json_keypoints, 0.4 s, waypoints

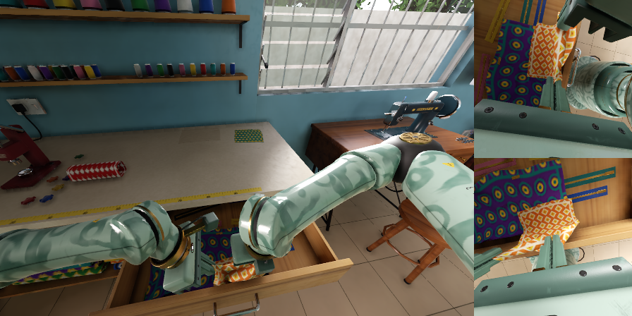R 387 -87 160, 18 0 -98, 1 -100 0, 2. L 384 21 159, 1 -43 -91, -100 -1 0, 2. Base. Head -10 35. Camera 219 -15 586, 81 -14 -57, -17 -98 0
{"right": {"points": [365.7, -87.1, 278.1, 387.2, -76.2, 160.1, 387.4, -98.3, 160.1]}, "left": {"points": [383.5, 72.2, 267.3, 373.6, 21.1, 158.6, 395.3, 21.3, 158.7]}, "base": [0.0, 0.0, 0.000], "head": [-0.174, 0.612]}

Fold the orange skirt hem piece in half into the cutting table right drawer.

{"right": {"points": [366.7, -87.1, 255.6, 388.2, -75.9, 137.6, 388.4, -98.4, 137.6]}, "left": {"points": [383.9, 72.1, 244.7, 374.8, 20.9, 136.0, 394.8, 21.1, 136.1]}, "base": [-0.1, 0.0, 0.000], "head": [-0.176, 0.612]}
